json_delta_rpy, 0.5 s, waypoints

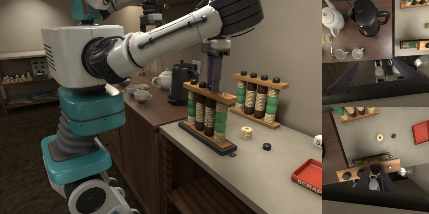R 412 -255 222, -1 0 -100, -42 -91 0, 37. L 400 141 314, 0 0 -100, 0 -100 0, 128. Base. Camera -153 -771 443, 51 78 -37, 83 -56 -2

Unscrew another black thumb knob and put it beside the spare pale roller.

{"right": {"position": {"x": 0.0, "y": -0.2, "z": 0.2}, "rotation": {"roll": -0.1, "pitch": -0.1, "yaw": -59.3}, "grip": 0.00}, "left": {"position": {"x": -0.3, "y": 0.0, "z": 0.0}}, "base": {"forward": -0.2, "left": 0.0, "turn_left": 0.0}}
